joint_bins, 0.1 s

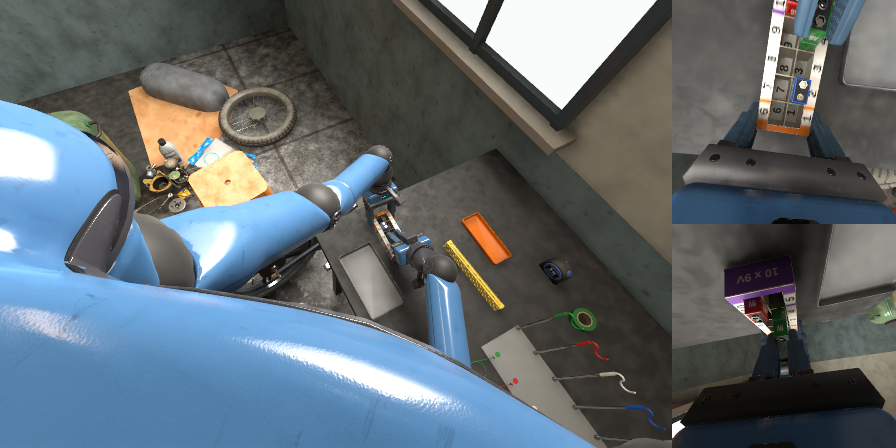R joints -19 -8 94 28 -45 -40, 483 1 73, 52 53 -67, -72 70 0, 16. L joints -11 38 30 17 -80 52, 553 60 23, -24 -25 -94, -72 69 0, 64. Torso joints 781. Base. Camera 87 24 886, 40 17 -90, 38 -92 0

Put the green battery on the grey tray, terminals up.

128 127 135 125 122 132 1 128 128 128 128 128 128 168 128 128 128 128
